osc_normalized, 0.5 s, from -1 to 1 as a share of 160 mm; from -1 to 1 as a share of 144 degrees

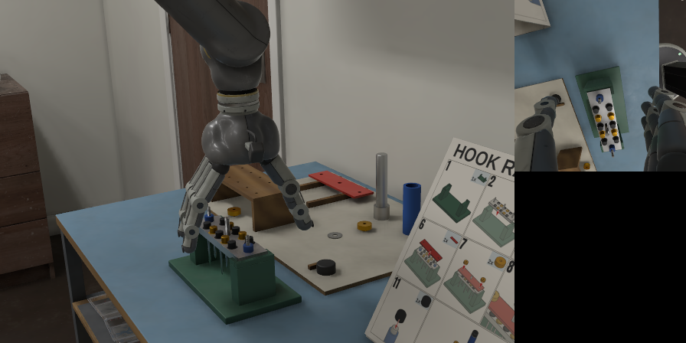R 482 -252 131, 1 0 -100, -94 34 -1, 152, tips 0 -90 177, 30 91 178, 0 85 179, -30 91 178. Base. Camera -24 -1138 540, 49 82 -31, 85 -53 -5

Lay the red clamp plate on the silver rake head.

[0.108, 0.089, 0.090, 0.000, 0.000, -0.088, -1.00, 0.000, 0.000, 0.000, 0.000, 0.000, 0.000, 0.000, 0.000, 0.000, 0.000, 0.000, 0.000, 0.000, 0.000, 0.000]
